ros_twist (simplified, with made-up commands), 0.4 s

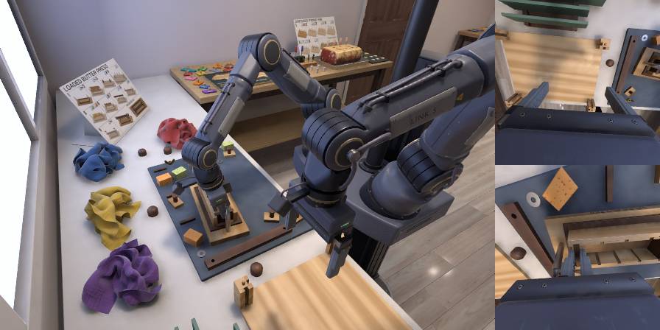R 502 -70 879, -24 3 -97, -12 -99 0, 9. L 471 251 1064, 0 0 -100, 0 -100 0, 110. Base. Camera 743 493 1486, -40 -71 -58, -88 48 2

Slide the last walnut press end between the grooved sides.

right_twist: {linear: {x: -0.001, y: -0.001, z: -0.003}, angular: {x: 0.00, y: 0.01, z: 0.00}}
right_gripper: {position: 0.024}
left_twist: {linear: {x: 0.000, y: 0.000, z: 0.000}, angular: {x: 0.00, y: 0.00, z: 0.00}}
left_gripper: {position: 0.110}
cmd_vel: {linear: {x: 0.000, y: 0.000}, angular: {z: 0.000}}
